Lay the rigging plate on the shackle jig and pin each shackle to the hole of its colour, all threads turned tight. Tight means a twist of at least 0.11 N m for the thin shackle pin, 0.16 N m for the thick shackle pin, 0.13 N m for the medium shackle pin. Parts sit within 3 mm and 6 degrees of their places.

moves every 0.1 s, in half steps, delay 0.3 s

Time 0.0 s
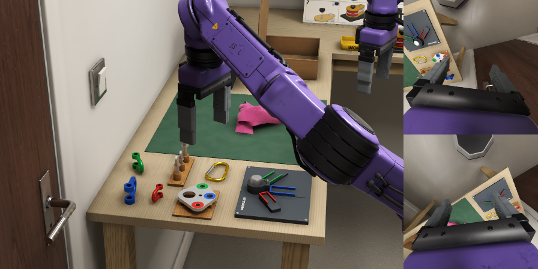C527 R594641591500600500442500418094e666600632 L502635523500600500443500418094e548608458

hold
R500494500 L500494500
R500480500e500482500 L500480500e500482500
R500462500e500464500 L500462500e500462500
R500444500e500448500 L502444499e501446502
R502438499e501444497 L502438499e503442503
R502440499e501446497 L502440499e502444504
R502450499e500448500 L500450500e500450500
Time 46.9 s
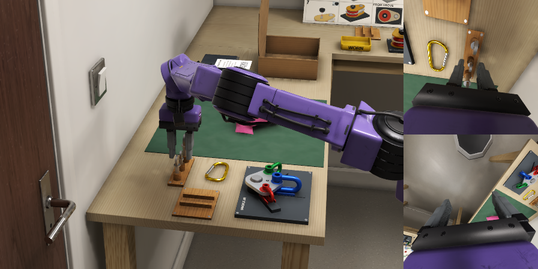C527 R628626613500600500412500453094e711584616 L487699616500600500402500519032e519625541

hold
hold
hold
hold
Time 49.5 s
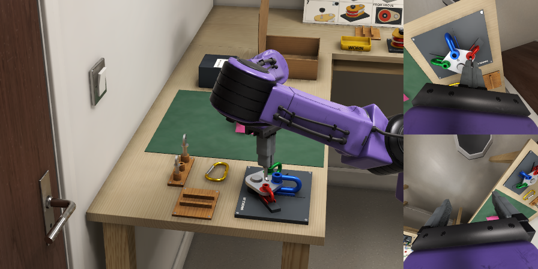C527 R628626613500600500411500453094e711584616 L536686581503600492437496423004e517609507

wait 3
L500502500
L500506500
L500512500
L500514500
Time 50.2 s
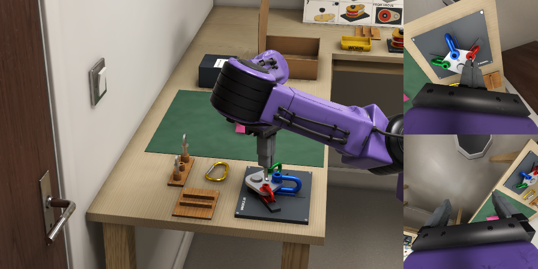C527 R629626613500600500412500453094e711584616 L536686581503600492437496423004e517609507

L501514497
L501512497
L501512497
L502514499
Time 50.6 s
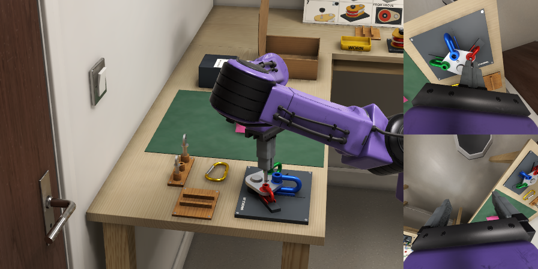C527 R629626613500600500412500453094e711584616 L536688581503600492437496423004e517609507

L502514499
L502512499
L499508498505500502500
L501508497513500505500
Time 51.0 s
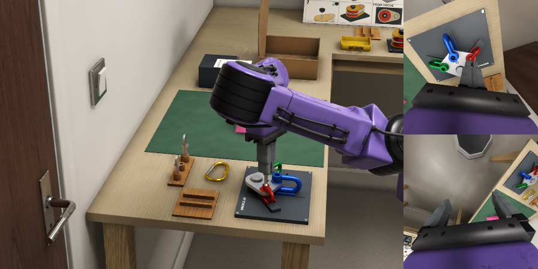C527 R629626613500600500412500453094e711584616 L537690581503600492437496423004e517610507

L501508497516500506500
L501510497
L500512500
L500514500
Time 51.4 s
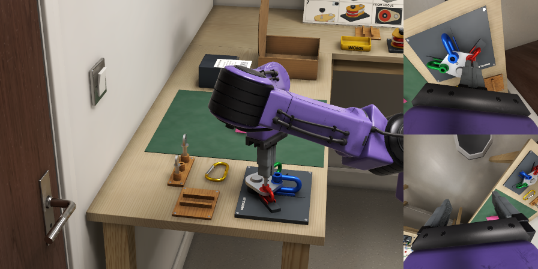C527 R629626613500600500412500453094e711584616 L537692581501600497437498423004e516611506

L500514500
L500514500
L500510500502500499500
L500506500
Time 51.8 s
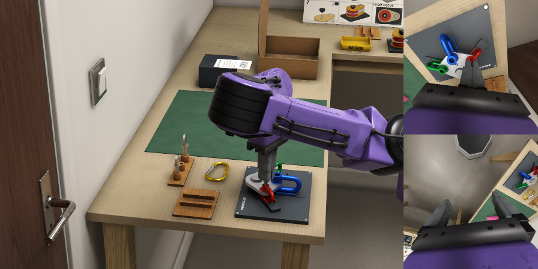C527 R629626613500600500411500453094e711584616 L537694581500600500437499423004e516613504

hold
hold
L500506500500546500500e495518498
L500506500500592500500
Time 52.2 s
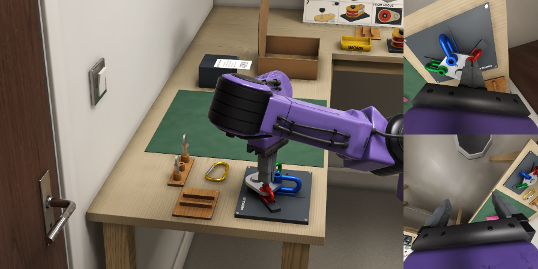C527 R629626613500600500412500453094e711584616 L537695581500600500437500423004e516613504

L500506500500630500500
L500506500500636500500e494528496
L500506500500638500500
L500506500500636500500
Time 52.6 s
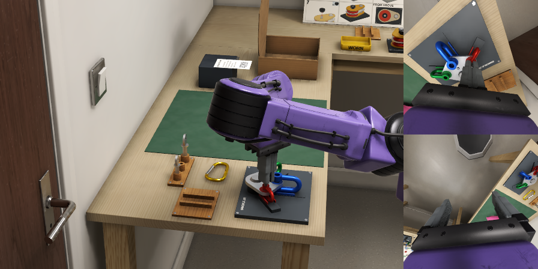C527 R629626613500600500412500453094e711584616 L537695581500600500415500447004e515615503

L500506500500638500500
L500506500500638500500e496520495
L500506500500638500500
L500506500500636500500
